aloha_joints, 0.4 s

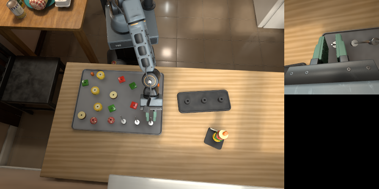R joints -12 35 96 -66 15 -100, 668 84 996, 70 -10 -71, -14 -99 0, 20. Torso joints 522. Camera 882 50 1865, -35 1 -94, 12 99 -4
[-0.211, 0.612, 1.669, -1.153, 0.269, -1.749, 0.21, 0.522]

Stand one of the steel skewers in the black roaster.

[-0.206, 0.652, 1.638, -1.206, 0.260, -1.700, 0.21, 0.522]
